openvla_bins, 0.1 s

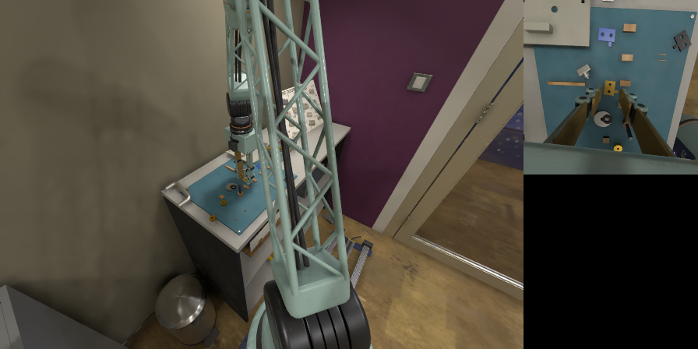R -78 9 921, 0 77 64, 73 43 -53, 46. Head -53 39. Camera 618, 0 -77 -63

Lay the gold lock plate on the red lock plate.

128 129 129 128 128 128 67 128 128
